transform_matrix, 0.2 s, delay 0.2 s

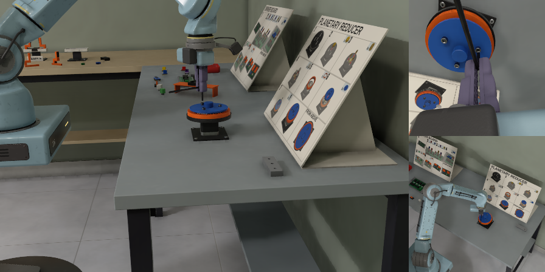R 559 -99 115, 0 0 -100, -50 87 0, 3. Camera 469 -1267 349, 8 95 -29, 100 -9 -2
matrix: -0.866 -0.500 0.003 0.559 -0.500 0.866 0.002 -0.099 -0.003 0.000 -1.000 0.115; gripper: 0.003

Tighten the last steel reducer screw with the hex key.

matrix: -0.151 -0.989 0.002 0.561 -0.989 0.151 0.003 -0.099 -0.003 -0.002 -1.000 0.118; gripper: 0.000
